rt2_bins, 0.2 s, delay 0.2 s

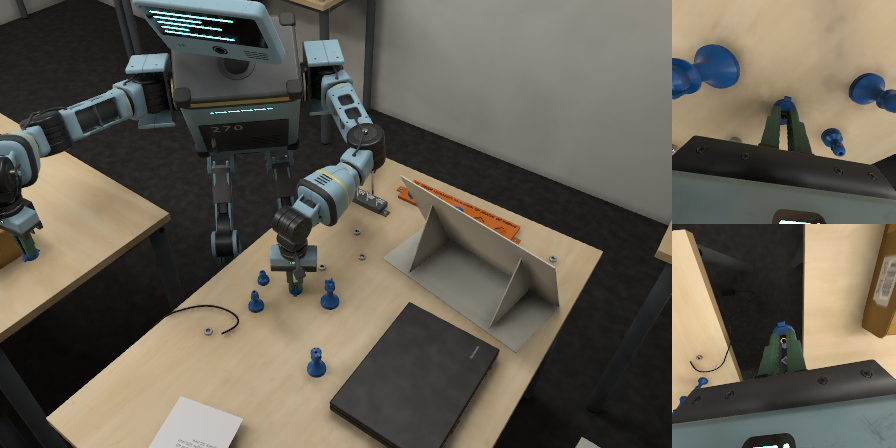R 623 -485 966, 0 -1 -100, -59 -81 1, 9. L 633 96 762, 0 0 -100, -16 -99 0, 11. Base. Camera 1610 47 1898, -72 11 -69, 15 99 0

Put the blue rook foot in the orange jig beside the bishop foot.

0 128 128 128 128 128 128 255 128 128 134 128 128 128 255 128 128 128
